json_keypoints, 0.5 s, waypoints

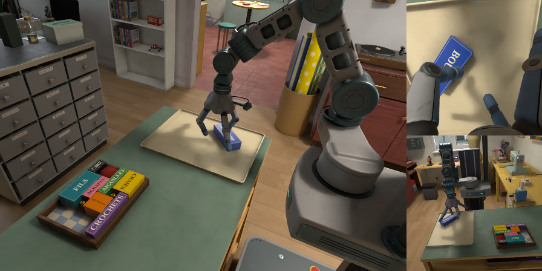R 464 -125 79, 0 1 -100, 77 64 0, 59, tips 0 -39 157, 124 0 138, 0 39 157, -124 0 138. Base. Camera 229 616 605, 29 -76 -58, -91 -41 8
{"arm": {"points": [464.2, -125.3, 198.5, 433.8, -150.0, 78.3, 494.7, -99.1, 78.7], "thumb": [0.0, -39.3, 157.3], "index": [123.8, 0.0, 138.3], "middle": [0.0, 39.1, 157.3], "ring": [-124.3, 0.0, 137.9]}, "base": [0.0, 0.0, 0.000]}

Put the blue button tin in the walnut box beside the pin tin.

{"arm": {"points": [439.2, -185.8, 188.7, 411.1, -214.7, 68.9, 465.8, -156.6, 68.6], "thumb": [0.0, -38.8, 157.1], "index": [123.6, 0.0, 138.4], "middle": [0.0, 38.8, 157.2], "ring": [-123.8, 0.0, 138.3]}, "base": [0.1, 0.0, 0.000]}
